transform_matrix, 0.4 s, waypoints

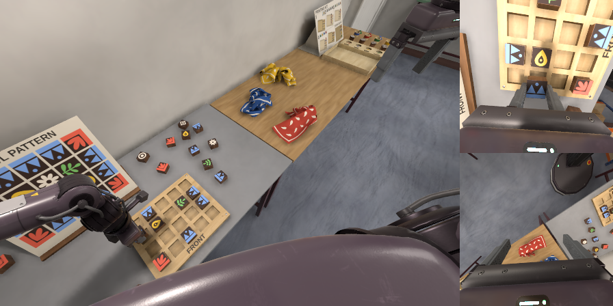R 396 -501 1282, 0 0 -100, 0 100 0, 110. L 346 227 866, -1 0 -100, -85 -53 0, 39. Base. Camera 125 -22 1515, 56 -17 -81, -28 -96 0
right matrix: -1.000 0.001 -0.002 0.396 0.001 1.000 0.002 -0.501 0.002 0.002 -1.000 1.282; gripper: 0.110
left matrix: 0.531 -0.847 -0.005 0.346 -0.847 -0.531 0.004 0.227 -0.006 0.002 -1.000 0.866; gripper: 0.039
base: 0.000 0.000 0.000

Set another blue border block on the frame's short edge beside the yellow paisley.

right matrix: -1.000 0.000 -0.002 0.395 0.000 1.000 0.001 -0.500 0.002 0.001 -1.000 1.283
left matrix: 0.500 -0.866 -0.002 0.346 -0.866 -0.500 0.001 0.220 -0.001 0.001 -1.000 0.864; gripper: 0.029
